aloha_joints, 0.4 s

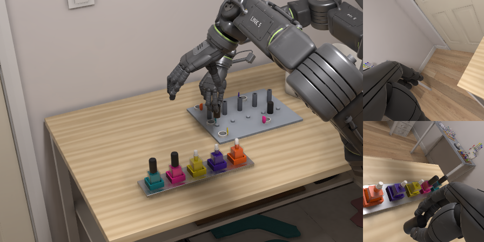R joints 100 53 -109 91 127 -54 -57, 531 -196 138, 0 0 -100, 18 98 0, 14, tips 12 25 104, 20 52 105, 5 51 105, -8 35 48, -18 34 43. L joints 167 45 -132 117 105 -81 78, 433 216 412, 0 0 -100, -93 -38 0, 81, tips 13 10 103, 18 -89 104, 3 -90 105, -11 -90 102, -24 -88 86. Torso joints 685. Base. Camera 34 1256 993, 33 -80 -51, -93 -36 -4
[2.907, 0.779, -2.302, 2.045, 1.830, -1.411, 1.356, 1.00, 0.013, 0.010, 0.103, 0.018, -0.089, 0.104, 0.003, -0.090, 0.105, -0.011, -0.090, 0.102, -0.024, -0.088, 0.086, 1.745, 0.921, -1.910, 1.580, 2.212, -0.947, -0.987, 0.18, 0.012, 0.025, 0.104, 0.020, 0.052, 0.105, 0.005, 0.051, 0.105, -0.008, 0.035, 0.048, -0.018, 0.034, 0.043, 0.685, 0.000, 0.000, 0.000]

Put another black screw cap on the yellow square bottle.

[2.907, 0.780, -2.303, 2.047, 1.829, -1.410, 1.357, 1.00, 0.013, 0.010, 0.103, 0.018, -0.089, 0.104, 0.003, -0.090, 0.105, -0.011, -0.090, 0.102, -0.024, -0.088, 0.086, 1.684, 0.632, -1.835, 1.408, 2.306, -1.086, -1.202, 0.01, 0.013, 0.037, 0.101, 0.019, 0.048, 0.103, 0.005, 0.046, 0.103, -0.008, 0.035, 0.048, -0.018, 0.035, 0.043, 0.686, 0.000, 0.000, 0.000]
